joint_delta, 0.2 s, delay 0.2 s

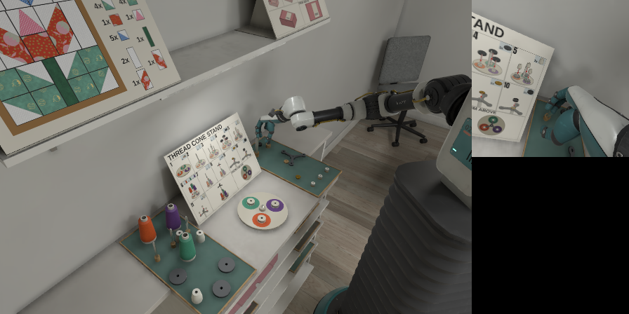R joints -6 57 91 22 -59 79, 426 -607 166, 21 7 -98, 46 -89 3, 32, tips 15 23 124, 24 70 125, 6 70 125, -10 40 66, -21 39 60. Torso joints 458. Base. Camera 749 516 941, -14 -78 -61, -99 17 1

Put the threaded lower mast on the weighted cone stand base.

R516527388531545590501t500500500i500500500m500500500r500500500l500500500 B500500500
